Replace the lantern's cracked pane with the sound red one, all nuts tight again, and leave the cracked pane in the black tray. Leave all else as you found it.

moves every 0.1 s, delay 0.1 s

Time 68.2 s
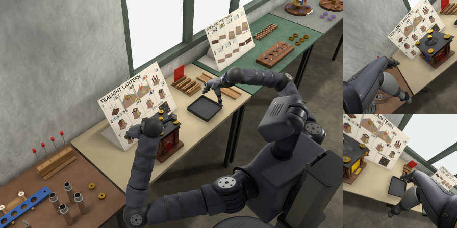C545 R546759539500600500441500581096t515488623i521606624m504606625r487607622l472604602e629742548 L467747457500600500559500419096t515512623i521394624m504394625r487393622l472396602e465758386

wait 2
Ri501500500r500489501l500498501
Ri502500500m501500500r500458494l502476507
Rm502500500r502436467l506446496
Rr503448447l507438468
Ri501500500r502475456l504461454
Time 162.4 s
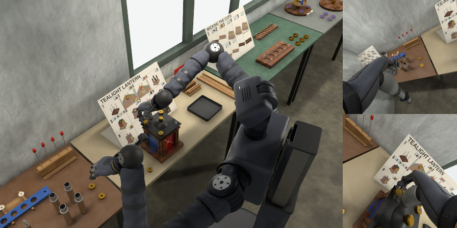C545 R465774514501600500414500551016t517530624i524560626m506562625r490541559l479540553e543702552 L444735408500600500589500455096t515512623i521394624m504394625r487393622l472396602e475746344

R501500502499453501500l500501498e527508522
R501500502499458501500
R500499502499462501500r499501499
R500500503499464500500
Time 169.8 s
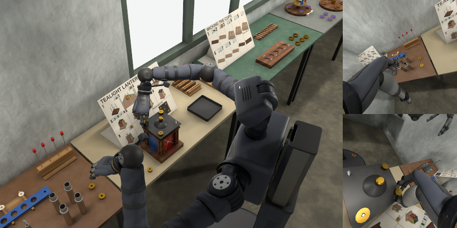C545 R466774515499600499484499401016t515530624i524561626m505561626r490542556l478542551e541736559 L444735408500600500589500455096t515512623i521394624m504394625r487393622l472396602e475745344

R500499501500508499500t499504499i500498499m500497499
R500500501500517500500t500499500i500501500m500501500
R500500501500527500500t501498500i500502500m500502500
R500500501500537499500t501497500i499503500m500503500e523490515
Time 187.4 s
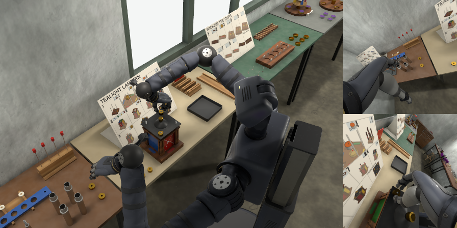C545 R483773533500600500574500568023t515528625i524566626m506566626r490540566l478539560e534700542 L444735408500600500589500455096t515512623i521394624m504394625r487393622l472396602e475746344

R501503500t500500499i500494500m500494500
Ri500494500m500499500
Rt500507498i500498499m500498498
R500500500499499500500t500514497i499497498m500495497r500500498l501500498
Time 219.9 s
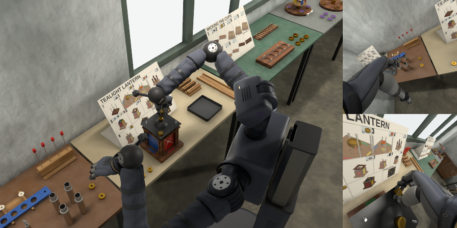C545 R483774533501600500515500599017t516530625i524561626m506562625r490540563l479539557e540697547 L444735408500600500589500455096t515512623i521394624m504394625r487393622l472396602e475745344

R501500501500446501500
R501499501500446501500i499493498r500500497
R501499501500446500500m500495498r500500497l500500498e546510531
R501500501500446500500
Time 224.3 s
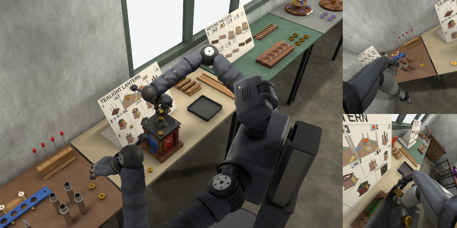C545 R483774533500600500553500585027t515526625i524568626m506568625r490541566l479539560e537702546 L445735408500600500589500455096t515512623i521394624m504394625r487393622l472396602e475745344

R500500500499515500500
hold
hold
hold
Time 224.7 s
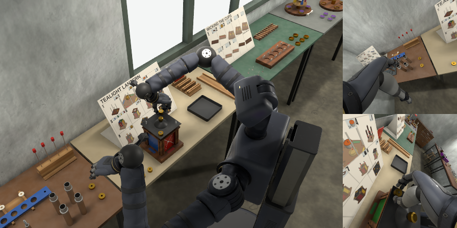C545 R483774533500600500574500567027t515526625i524568626m506568625r490541566l479539560e534702543 L445735408500600500589500455096t515512623i521394624m504394625r487393622l472396602e475745344

Rt500506500i500493500m500495500
R500500500500499500500
R500500500500498500500t500506500i500493500m500495500
R501500500500497500500t500500499i500493499m500495500
R501500500500496500500t500504499i500497499m500499500
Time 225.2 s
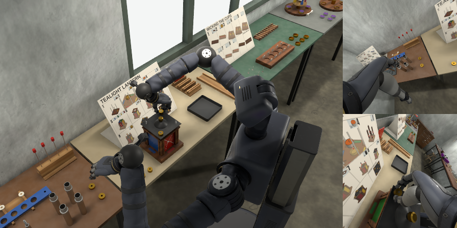C545 R483774533500600500573500568020t515529625i524563626m506564626r490541566l479539560e534702543 L444735408500600500589500455096t515512623i521394624m504394625r487393622l472396602e475745344

R500500500500494500500t500510497i499496498m500497498r500500499l500500499
R500500500500486500500t501516496i499495498m500496498r500500497l501500497
R500500500500476500500t501517496i499493498m500495498
R501499501500462500500r500500497e516488508
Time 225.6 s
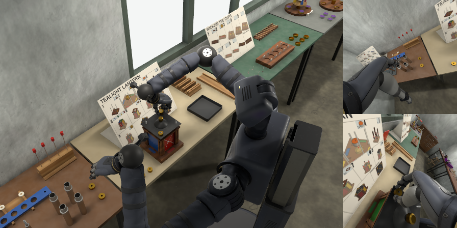C545 R483774533500600499564500577018t515529625i524561625m506563625r490541565l479539559e535701544 L444735408500600500589500455096t515512623i521394624m504394625r487393622l472396602e475745344

R501499501500450500500m499494498r500500497l501500497
R501500501500445500500
R501500501500443501500i498493498r500500497e536494526
R501500501500443501500t499514496r500500497l500500498
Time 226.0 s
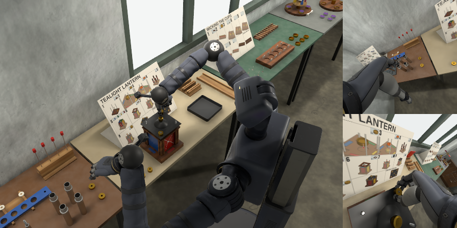C545 R483774533501600500502500600016t516530625i524561626m506562625r490540561l479539555e544697550 L444735408500600500589500455096t515512623i521394624m504394625r487393622l472396602e475746344

R501500501500443500500e545505530
R501500502500443500500
R501500502499444501500m501495498r500501498l500501498e548517528
R501500502499450501500
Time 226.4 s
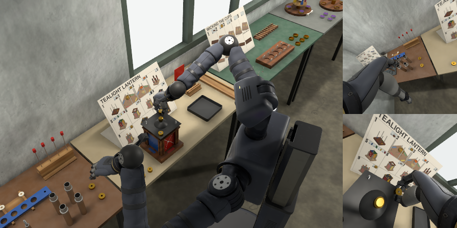C545 R483774532501600500426501567016t517531625i524561626m505562625r490540558l479539553e563699562 L444735408500600500589500455096t515512623i521394624m504394625r487393622l472396602e475746344

R501500502500456501500
R500500502500459501500t497514495r499501499l500501499
R500500502499462500500
R499500502499464500500e508523509
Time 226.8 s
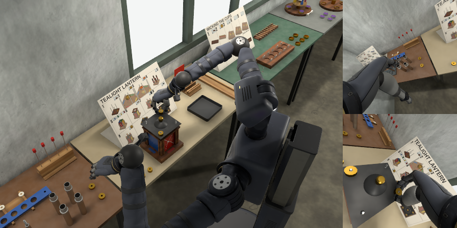C545 R483774532500600500401500512016t517531625i524561626m506563625r491541557l479540552e576706570 L445735408500600500589500455096t515512623i521394624m504394625r487393622l472396602e475745344

R499500502499465501500t498513496r500502499l500501500e503533510
R500499502499468501500
R499499502499473500500
R499499501499483500500
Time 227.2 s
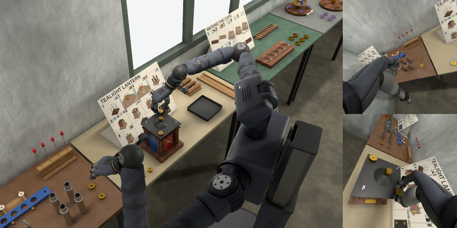C545 R483774533500600500411500454016t516531624i524561626m506563625r490543556l478542551e578717573 L445734408500600500589500455096t515512623i521394624m504394625r487393622l472396602e475745344

hold
hold
hold
R499500501500504500500t499510497i499494498m500495498
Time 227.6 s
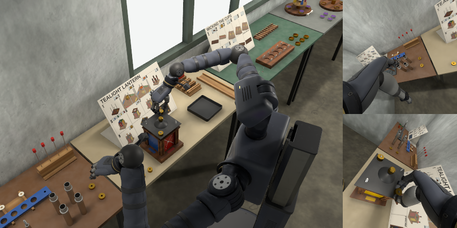C545 R483774533500600500419499441016t516531624i524561626m506563625r490543555l478542551e576719573 L445735408500600500589500455096t515512623i521394624m504394625r487393622l472396602e475745344

R499500501500508500500t499503499i500498499m500498499
R499500502500517499500t500499500i500501500m500501500
R499500502500526499500t500498500i500503500m500502500
R500500501500533500500t500497500i499504500m500504500
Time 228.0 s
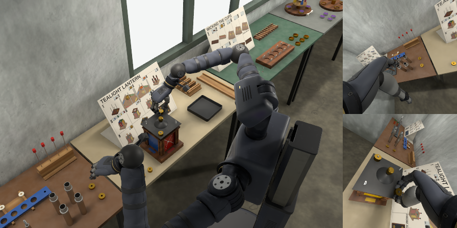C545 R483774532500600500415500448017t515530625i525561626m506563625r490543555l478542551e577718573 L445735408500600500589500455096t515512623i521394624m504394625r487393622l472396602e475745344

R500500500500536500500t500496500i499504500m500505500
R500500499500538500500i499505500m500503500r500498504l501498502e492498498
R500500500500542500500t500499500i500503500l501497503e484505498
R500500500500546500500r500498507l500499504
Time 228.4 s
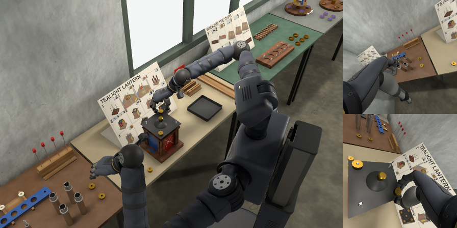C545 R483774533500600500400500502027t515526625i524567626m506568625r490543556l478541551e577714572 L445735408500600500589500455096t515512623i521394624m504394625r487393622l472396602e475745344

R499499500500548500500r500500504l500499503
R499500499500549499500r500500503e459486482
R500500499500550499500r500500502l500500502
R500500500501550499500r500500502l500500502e456486475
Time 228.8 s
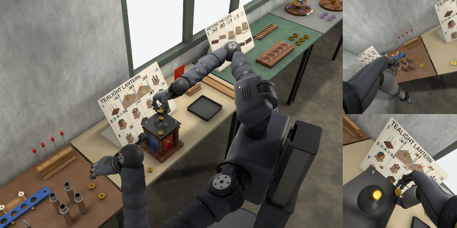C545 R483774533500600499425501566028t515526625i524568626m506568625r490541562l478539556e564711568 L445735408500600500589500455096t515512623i521394624m504394625r487393622l472396602e475746344

R500501500501550499500r500500502e457487472
R500500500500547499500r500500502l501500502
R501500499500539499500e472495478
R501501499500528498500r500499501l501500502e480490480
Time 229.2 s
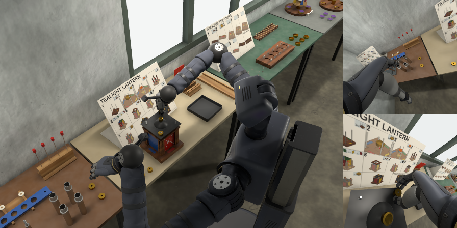C545 R483774533499600500487500599028t515525625i524568626m506568625r490541565l478539558e547707558 L445735408500600500589500455096t515512623i521394624m504394625r487393622l472396602e475745344

R501500500500515499500r500499501l500500501
hold
hold
hold
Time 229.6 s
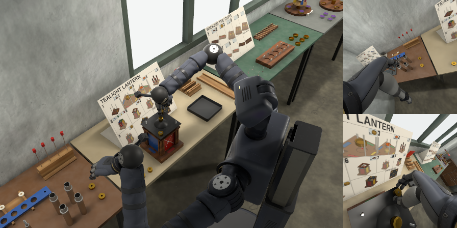C545 R483774533500600500514500599028t515525625i524568626m506568625r490540566l479539559e543705553 L444735408500600500589500455096t515512623i521394624m504394625r487393622l472396602e475745344

Rt500506500i500494500m500495500
R500500499500499500500
R500500499500498500500t500506500i500493500m500495500
R500500500500497500500t500499500i500493500m500494500
